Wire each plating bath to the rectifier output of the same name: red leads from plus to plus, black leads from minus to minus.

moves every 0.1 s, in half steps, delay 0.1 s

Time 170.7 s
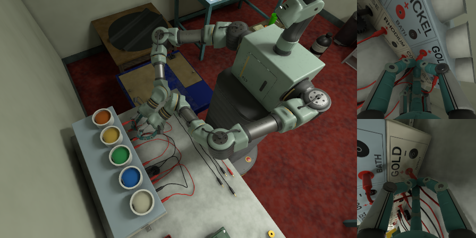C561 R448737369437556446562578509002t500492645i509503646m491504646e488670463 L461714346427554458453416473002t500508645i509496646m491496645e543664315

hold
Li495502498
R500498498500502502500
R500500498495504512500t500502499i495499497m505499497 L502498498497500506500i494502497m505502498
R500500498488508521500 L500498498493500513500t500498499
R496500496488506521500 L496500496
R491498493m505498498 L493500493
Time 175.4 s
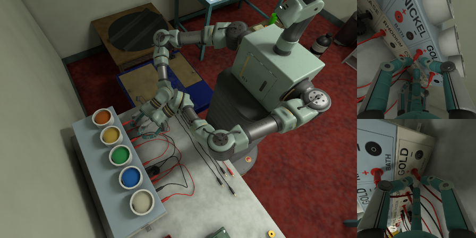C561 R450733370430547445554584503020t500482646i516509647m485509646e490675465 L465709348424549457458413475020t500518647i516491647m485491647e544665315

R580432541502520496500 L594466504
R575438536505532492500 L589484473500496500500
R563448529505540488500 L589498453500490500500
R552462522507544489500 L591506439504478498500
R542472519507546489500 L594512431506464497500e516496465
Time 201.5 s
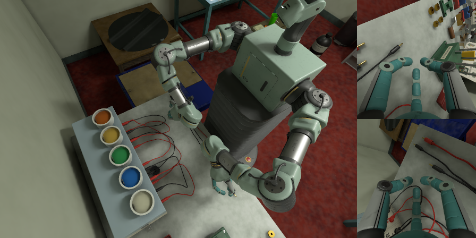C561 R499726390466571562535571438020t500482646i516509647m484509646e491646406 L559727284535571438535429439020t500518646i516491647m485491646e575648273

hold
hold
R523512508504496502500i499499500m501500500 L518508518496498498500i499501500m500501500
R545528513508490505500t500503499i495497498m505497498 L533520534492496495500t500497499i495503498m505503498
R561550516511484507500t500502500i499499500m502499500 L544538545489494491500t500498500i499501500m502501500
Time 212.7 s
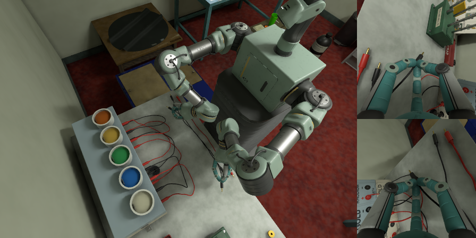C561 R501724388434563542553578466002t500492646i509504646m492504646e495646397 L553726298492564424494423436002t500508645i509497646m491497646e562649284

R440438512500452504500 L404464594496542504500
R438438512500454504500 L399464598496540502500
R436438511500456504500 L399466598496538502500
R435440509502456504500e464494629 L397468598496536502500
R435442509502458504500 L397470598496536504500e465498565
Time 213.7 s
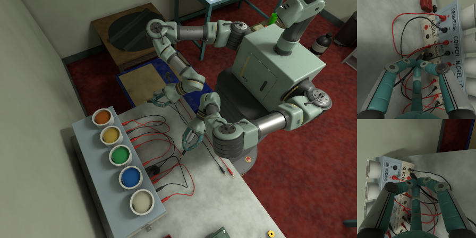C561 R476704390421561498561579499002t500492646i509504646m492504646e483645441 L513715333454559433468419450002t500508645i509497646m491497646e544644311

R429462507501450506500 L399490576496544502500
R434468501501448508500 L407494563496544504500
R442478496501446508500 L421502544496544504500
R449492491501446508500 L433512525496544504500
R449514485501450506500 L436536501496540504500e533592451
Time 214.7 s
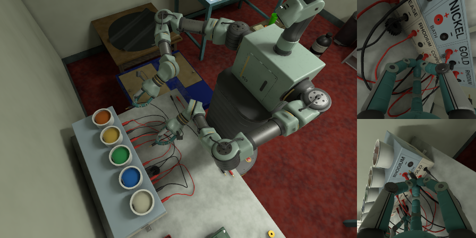C561 R452706385429557459549582530002t500492646i509504646m492504646e492658479 L480726343428555457453416472002t500508645i509497646m491497646e548669307

R468540479 L451558469
R476530483 L464546476
R485518488 L480528484
hold
hold
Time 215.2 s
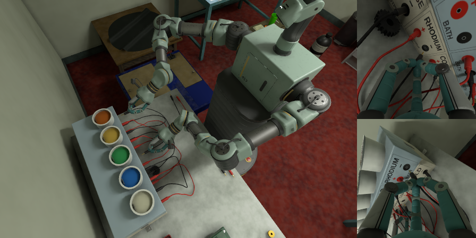C561 R446714382430557458549582530002t500492646i509504646m492504646e490662475 L471736337428555458452416473002t500508645i509497646m491497646e549674308

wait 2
L502498498
hold
R504496498
R506494497
hold
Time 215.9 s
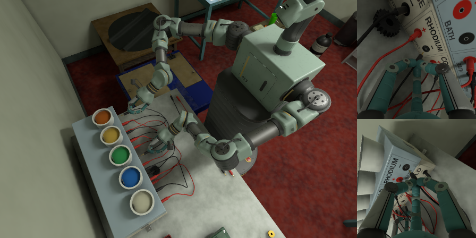C561 R446714382430557458549582530002t500492646i509504646m492504646e490662474 L471737337428555458452416473002t500508645i509497646m491497646e549674308

hold
hold
hold
R493496493498498500500 L495496493500502500500
R483498486 L487494489
R477496486 L484492484
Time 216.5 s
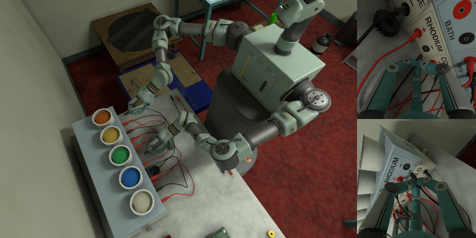C561 R446714381430557458549582530002t500492646i509504646m492504646e490662474 L471737337428555458452416473002t500508645i509497646m491497646e549674308

R481498486 L483494486
R487496491 L487494489
R493496493500500502500 L491496493
R496496496
hold
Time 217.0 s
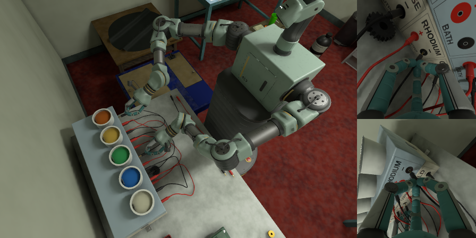C561 R443714379430557457549582530002t500492646i509504646m492504646e490662472 L468736335427555459452416473002t500508645i509497646m491497646e549673308

hold
hold
Rm505498498
hold
L504498496
hold
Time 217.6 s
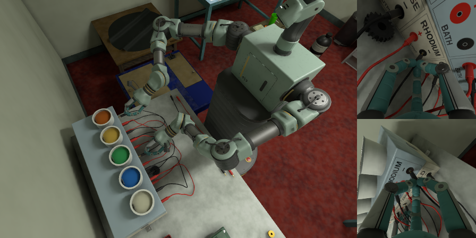C561 R442714379430556457548583530002t500493646i509504646m492504646e489662472 L467736334427555459452416473002t500508645i509497646m491497646e549673308

hold
hold
hold
R500496498495500510500 L502498498495500508500m506502497
R498498498490500517500t500503499i493497497m506498497 L500498498493500513500t500497499i493502497
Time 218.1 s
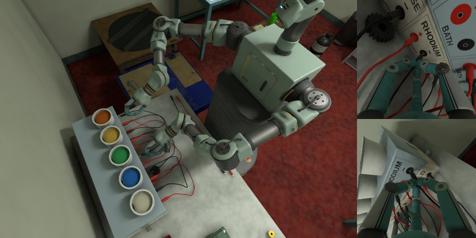C561 R442714379430556457548583530002t500493646i509504646m492504646e489662472 L467737334427555459452416473002t500508645i509497646m491497646e549673308

R494498495490500519500 L496498496493500513500m507502497
R491498493 L493498493
R487496491 L489498491
R483498488 L487500489
R483498488 L483498486
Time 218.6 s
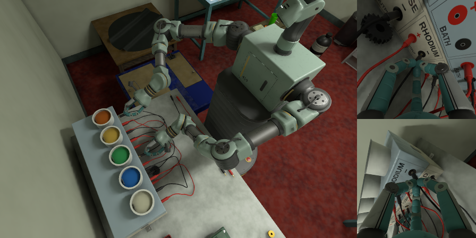C561 R441714378425548455541588526001t500493646i509504646m492504646e490666472 L467737334424549457457413476001t500507645i509496646m491496646e549675309

R481498486 L482496484500500502500
R478496484m506497497 L480496482
R470496481 L474496477
R466496478 L470496475
R464498478 L467496472
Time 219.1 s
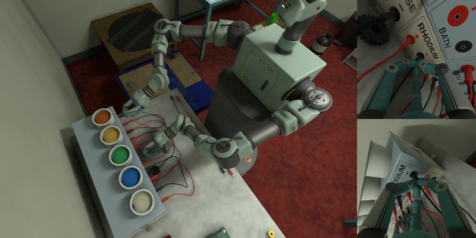C561 R439714377425548455541587526002t500494645i509505647m491505646e490666471 L465737333424549458457413476002t500506645i509495646m491495646e549675309

R468496481 L472498475
R468498481 L473498473
hold
R470502479t500501499 L474502477
R472502479
hold
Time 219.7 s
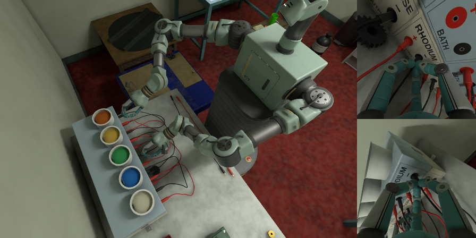C561 R438713377426549455542587526003t500495645i509508646m490507646e489666469 L463736332424550458457413476002t500505645i509493646m491493646e548674310

hold
L474502475
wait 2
R485502486 L488502485
R497500494 L501500492e498494500
R504500498t500497501i497495499m504496499 L506500497t500503500i497504498m503504498e500498498
R508500501t500491501i502499500m498500500 L510500501t500508501i502500500m498500500
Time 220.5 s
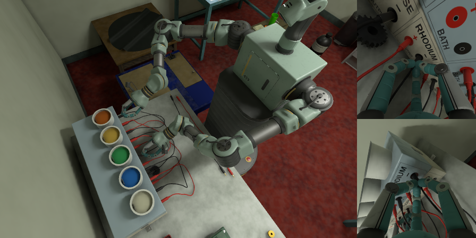C561 R438714377425549455541587526002t500495645i509507646m491506646e489666469 L464736332424549458457413476002t500506645i509494646m491494646e548675310

R508498501t500488502i506503501m494503501 L510498501t500511502i507497501m494497501
R510498501i507503501m493504501 L510496501i507495501m494496501
R512494501i507504502m493504501 L512494503t500505501i506496501m494495501
R512492503i505503501m497502500 L512492505
Ri501501501 Li501500500m499499500
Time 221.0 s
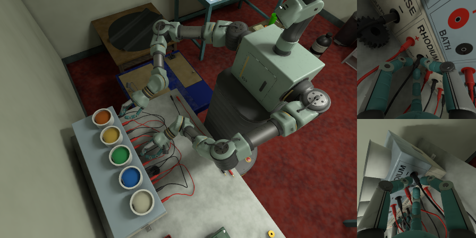C561 R439714376425548454541588526020t500482647i516509646m484509646e489666471 L464737332424549457457413476020t500517647i515491646m484491646e548674309

Rm501500500
Ri499499500 Lm501501500
hold
hold
R519486508 L523480510
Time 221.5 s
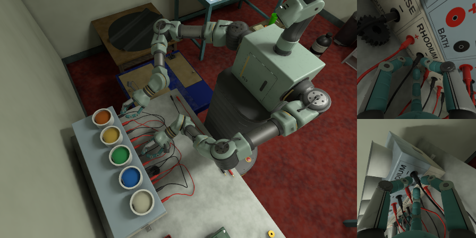C561 R440713377425548454541588526020t500482647i516509647m484509646e490666472 L465736333424549457458413476020t500518647i516491646m484491647e549674309

R538474518 L546462523
R559458530500504500500 L572440538
R570448538498508498500 L588426545500498500500
R573442536498520496500 L591422550502486498500e498496502
R565440533499534494500 L586428545506470499500
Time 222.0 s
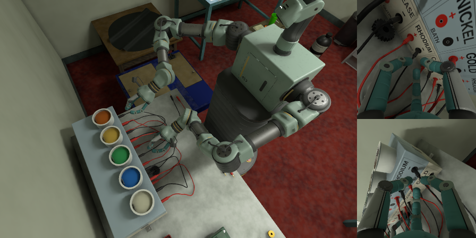C561 R447708382424548456542588525020t500482647i516509647m485509646e491665476 L475728338424549457458413476020t500518647i516491646m484491647e550673306

R558442526499544492500 L575442534508458499500
R552446526497548490500 L566460519508452497500
R549454529497550490500 L564472503508450497500e487520543
R550464538497552490500 L567480491508450497500e476470534
R549474545499552492500 L577484480508450499500e463406530
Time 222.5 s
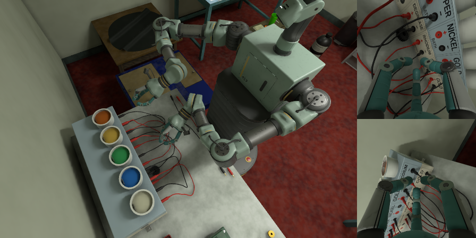C561 R457699388418553476552585510020t500482647i516509647m485509646e489663471 L489720342438553442464415461020t500518647i516491646m484491646e549677311

R548484555499552492500 L586488469508450499500e459362528
R548492559499550492500e485454456 L597492456508448497500e463346528
R548502563497550492500e483420456 L606494445508446497500e473354527
R550512562497550492500e484388446 L613496438508444497500e488404519
R554520560499552490500e487374432 L616500434508444497500e498412502
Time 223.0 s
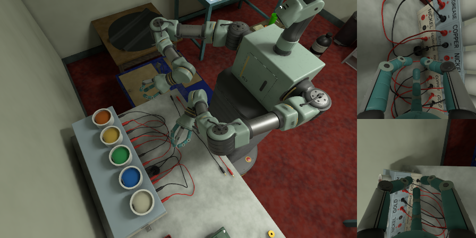C561 R466698400418557502557582491020t500482647i516509647m485509646e486658462 L505719336459557429478418447020t500518647i516491646m484491646e542656317

R559528554499552490500e491378415 L618504432510444497500e510438483
R564534545499554490500e496404403 L616506430510446497500e513450469
R567538533499554490500 L614508430511446495500e519466458
R570542522499554492500 L610508431511446495500e524478446
R569548513497554492500 L605510435510446497500e529496433
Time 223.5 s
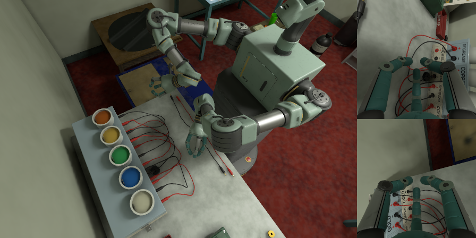C561 R476704409427563526556578472020t500482647i516509647m485509646e485637447 L527720324486562423496422438020t500518647i516491646m484491646e543642314

R565554509497554492500 L599512440510448497500e534506425
R557556508497552490500 L588512443510448497500
R551560509497552490500e499544456 L580512448510448497500
R541562510497550490500 L567512457508448497500
R531564511497550490500 L554512463508448497500
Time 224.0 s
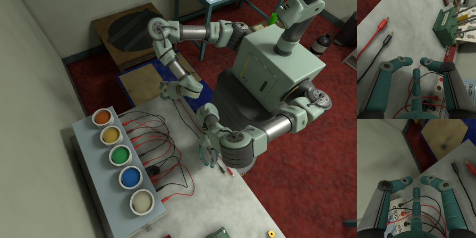C561 R488715412443567548548574453020t500482647i516509647m485509646e485636431 L544722313513567427516426435020t500518647i516491646m484491646e549641302

R517562512497550490500 L539514470508450497500
R507558513497546490500 L529518473508454497500
R501542512497534492500 L518514482506466499500
R501524508498520496500 L511508489504480498500
L506502497
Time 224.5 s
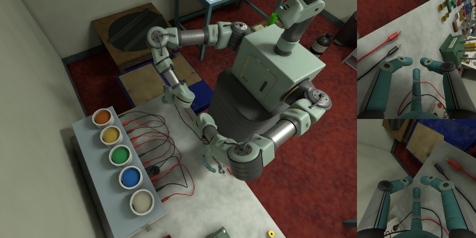C561 R491726414463571560536571439020t500482647i516509647m485509646e484645430 L551726308534570437534429438020t500518647i516491646m484491646e554643294

hold
hold
hold
R522512504504506502500t500501500i499500500 L516512518496500500500t500498500i498501500m502501500
R541528508510512505500t500504498i495497498m504497498e504528460 L530530535492502497500t500496498i496502498m504502498e472536539
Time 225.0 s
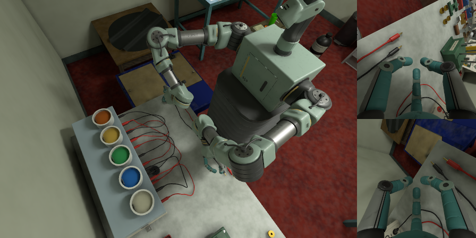C561 R491727415465571561535571438020t500482647i516509647m485509646e484646431 L552726308536570439535429439020t500518647i516491646m484491647e555643293

R555550512515520506500t500502500i498499500m502499500 L541554551486502495500t500499500i498501500m502501500e458556558
R555566512517524508500t500503499i496498498m503498499 L541570551485502492500t500497499i497501499m503502499e456574570
R543570511515522508500t500503499i496498498m504498498 L532574540485502492500t500497499i496502499m504502499e465580561
R527566507512518505500t500499501i501500501m499500501 L519568526489502493500t500501501i501500501m499499501e477574548
R516554504508512503500t500498501 L511556513t500502501i502499501m498499501
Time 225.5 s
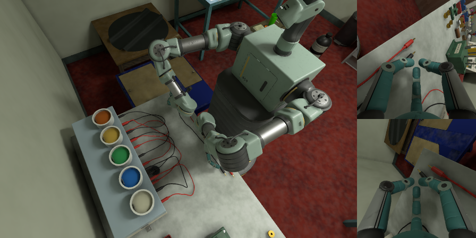C561 R499736417470564571525577441010t500487645i511506645m489506645e486654421 L558736315538564433531423445010t500513645i511493645m489494645e549652302

R508544501 L508544505496500498500
R506530501 L504530502
R504518500 L504518500
L502510500
Ri501502500m500502500
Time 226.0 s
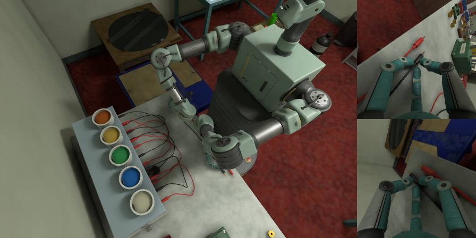C561 R500744417472562574522579442014t500484647i513505646m486505646e487662418 L559743317539561431530421446014t500516647i514494646m487494646e547660306

Ri501504501m500504501 Lm499498501
R500502502 Li500496501m499496501
Rt500504500i497502501m504502501 Lt500496500i497498501m503498501
Rt500505500i496501501m504501501 Lt500495500i496499501m504499501
Rt500505500i496501501m505501501 Lt500495500
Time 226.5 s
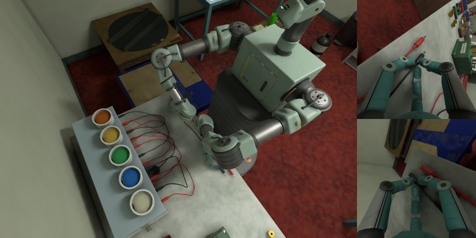C561 R500744417472562574522579442011t500486647i513504646m487504646e487662418 L559744317538562431530421446012t500514647i513495646m487495646e547661306

Rt500502499i497501499m503501499 Lt500499500i498498500m502498500
Rt500505497i494499497m507500497 Lt500496498i494500498m506501498
Rt500504498 Lt500495498i493501497m507501497
Rm505500499
R502496500m505500499 L502496498m504501498
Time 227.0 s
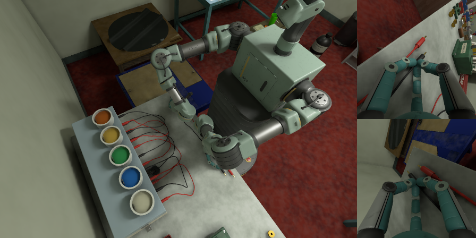C561 R500744417473562574522579442003t500490646i509503645m491503645e487662418 L559744317539562431530421446003t500509646i510498645m492497645e547661306

R502492500m505500498 L502494498
R502488500 L502490498
R502482500 L502484498m504501498
R504470498498500500500 L502472500502500502500
R504456496496500500500 L502458504504500502500
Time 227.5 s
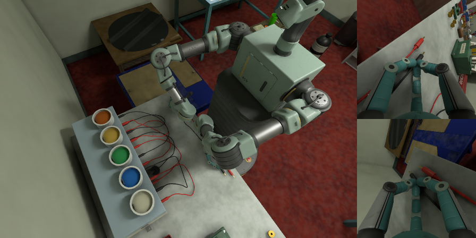C561 R500743417472562574522579442003t500491645i509503645m491503646e487662418 L559743316538561431530421446001t500508646i509497645m492496645e547660306

R505440494494500499500 L499440506506500505500i495501498
R505430490490500497500 L497430508508500505500e506438481
R505442492 L499440508508500505500
R505460494 Lm504502498
hold
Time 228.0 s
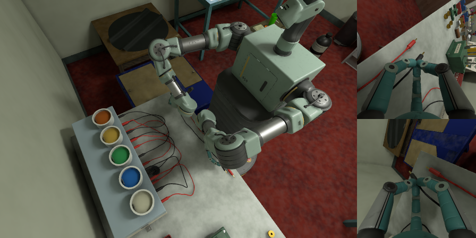C561 R501733416473565571523576439003t500491645i509503645m491504646e486652420 L558733318537565434532424443001t500508646i509496645m492496645e547651304

hold
R502496500
hold
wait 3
R502498502
hold
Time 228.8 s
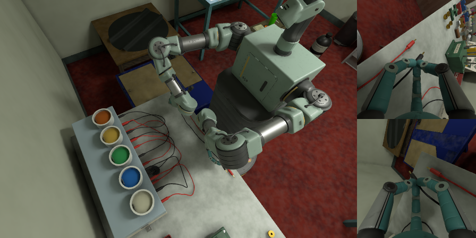C561 R501732416473566571523575439003t500491645i509503645m491504646e486650420 L558732318536566434532425443001t500508646i509496645m492496645e548649303

hold
R502498500
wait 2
R498484498 L498486498
R494470495e499484506 L492474495
R483456490500496500500 L483466490500508502500
R477450486500492500500 L475468485500516504500
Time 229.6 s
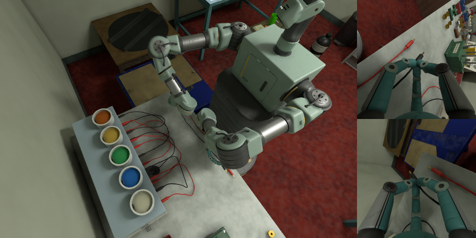C561 R500730416473566571523575439003t500491645i509503645m491504646e486649421 L557730317536566434532425443001t500508646i509496645m492496645e548648303

R472452477502478502500 L471474485499528506500
R473454471502466504500 L467478484499538508500
R476456463502456504500 L465482486499546510500e505492490
R479454455501450506500 L461482486499550510500e507498487
R479454448501448506500 L459484486499552512500
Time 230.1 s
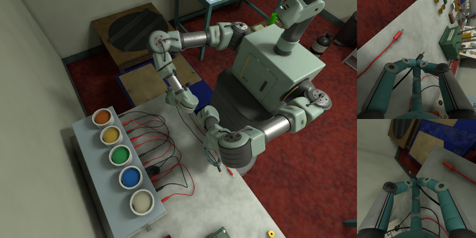C561 R495722411461565565532576444003t500491645i509503645m491504646e486642420 L551726314520567428523426437001t500508646i509496645m492496645e548643303

R480452442501446506500 L455484487499552512500
R478452437502446504500e508478481 L453484487499552512500
R479450435502448504500e505482490 L449484487499552512500
R477452433502448504500 L447486486499550510500
R477452429501448506500 L447490486499550510500
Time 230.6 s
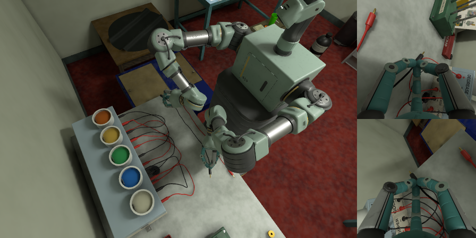C561 R490713399440563549547578458003t500491645i509503645m491504646e488637415 L541723312491567426507426433001t500508646i509496645m492496645e550643299

R480454421501448506500 L445490486499550510500e543542434
R485454414501448506500 L445492486499552512500
R492456403501446506500e508494479 L447494486499552512500
R497458391501446506500e511492471 L447494484499552512500
R502462382501446506500e514496463 L451496485499550512500
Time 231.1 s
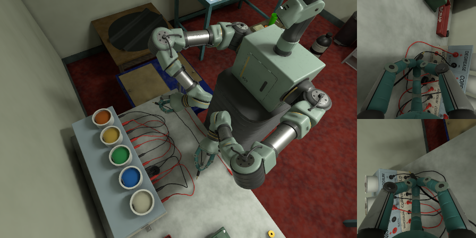C561 R486705383425561526556580476003t500491645i509503645m491504646e489634413 L530723309463565434489426434001t500508646i509496645m492496645e558650289

R507464378502448504500e514504463 L454496483499550512500
R511468380502448504500e509514471 L458498481499550514500
R510472384502448504500 L460500482499552514500
R507478396502446504500 L461504484499552514500
R502484408502446504500 L461506486499554512500
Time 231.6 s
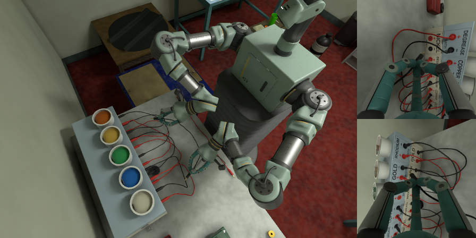C561 R487700360419558501558581497003t500491645i509503645m491504646e492634406 L520723306440562449474425439001t500508646i509496645m492496645e574662275

R496488425501446506500 L460514482499554512500
R492494441499448506500 L456518477497552512500
R487502456499448506500 L455524471497540510500
R479514468499448506500e477604582 L451530467497528506500
R463534472501454506500e483604583 L443534464
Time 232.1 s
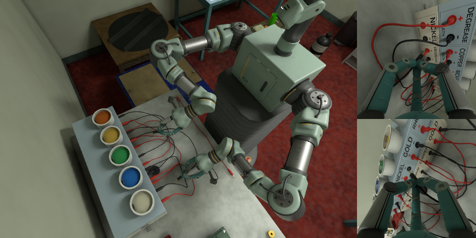C561 R486699345422556474554583516003t500491645i509503645m491504646e488648412 L512726302423556470463422450001t500508646i509496645m492496645e586660266

R447554470501464506500e491592569 L438538461
R437566469500476504500 L438538461
R439566467 L443536464
R449558472 L453528469
R460544478 L464522476
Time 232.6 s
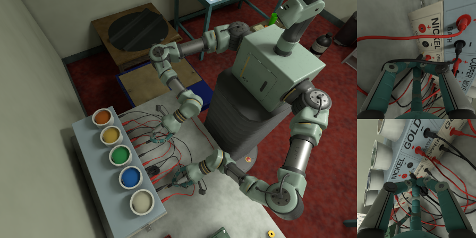C561 R476709339427555460548584526003t500491645i509503645m491504646e486664423 L501734294422556473461422452001t500508646i509496645m492496645e586660267

R475528487 L477514486
L489506493
L496500498
R500500500
hold
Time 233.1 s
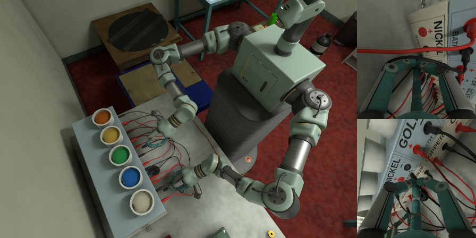C561 R472714336427555459548584527003t500491645i509503645m491504646e487667424 L497736292421556473461422452001t500508646i509496645m492496645e584662268

hold
hold
hold
hold
L500496504
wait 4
R492496499 L492498497500502502500
R482496496502500500500 L485498492
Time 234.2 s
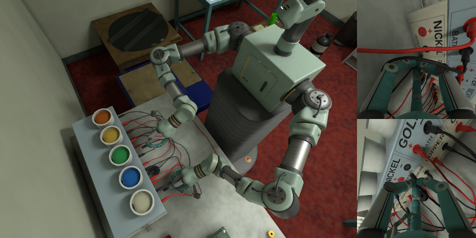C561 R472714336427555459548584527003t500491645i509503645m491504646e487667423 L496736292421556473461422452001t500508646i509496645m492496645e583662268

R477496493 L481498492
R481496494 L483498492
R486496495 L486496495
R490496495 L490496495
R494496497
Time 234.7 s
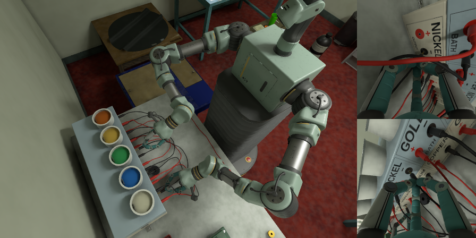C561 R468714335427555459548583528003t500491645i509503645m491504646e487666423 L493737290421555474461421452001t500508646i509496645m492496645e583662269

hold
hold
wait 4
R500496504
hold
hold
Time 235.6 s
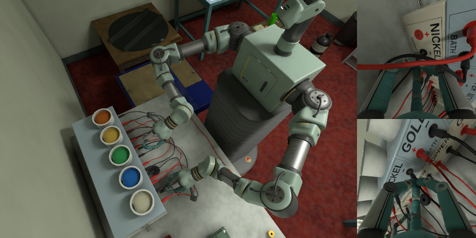C561 R467714334427555459548584527003t500491645i509503645m491504646e487666423 L493736290421555474461421452001t500508646i509496645m492496645e582661269

R502498502
hold
hold
R502498502495500508500t500502499i495499498 L500498502495498510500t500498499m505502498
R500496502493500513500 L498500502490494519500e499540508
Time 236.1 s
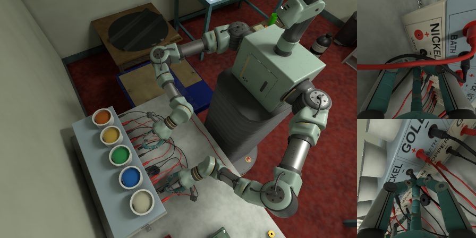C561 R467714335427555459548584527002t500492645i509503645m491504646e487666423 L493736290421555474461421452001t500507646i509496645m492496645e582661269

R496498500493500513500 L494500499490494519500
R490498497t500502499 L490500495i495502498
R486498495 L487498493t500497499
R485498492498500502500 L485498490
R481498492 L481496490
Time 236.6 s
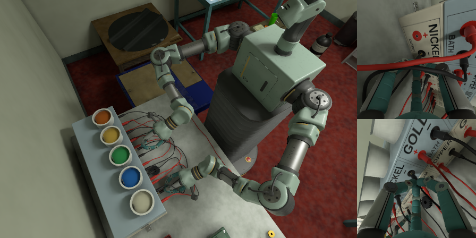C561 R466714334424549457543587525002t500492645i509504645m491504646e487668423 L492737289417547469469416455001t500507645i508495645m492495646e582667270

R479498490 L477496486i495503498
R477498490 L472494483
R471496487m505497498 L464494478
R465496486 L459494473
R461498484 L455494471t500499499
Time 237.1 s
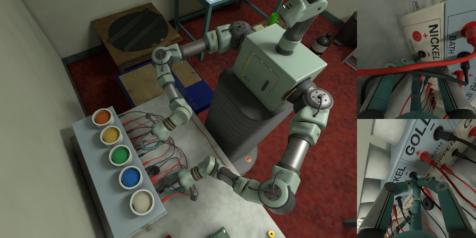C561 R464714333424549457543587524003t500493645i509505646m491506646e487668423 L491737289417548470468417455003t500505645i509493646m490493647e582666270

R465498488 L468500481m507504497
R467496492 L487502491i493502497
hold
R467500490m505495498 L492504497
R469500491
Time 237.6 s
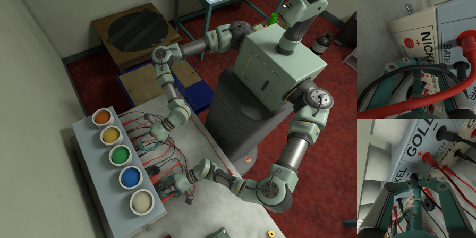C561 R463713332425550457543587525003t500494644i510507645m492507645e487667422 L486736285417546469470416455002t500506645i509497646m490496646e579666271

hold
R469500491
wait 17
Li494501497
Lt500503500i498499498m503499498
Lt500509501i503496500m497496500
Lt500511502i506494501m494494501
Lt500509501i506494501m494494501
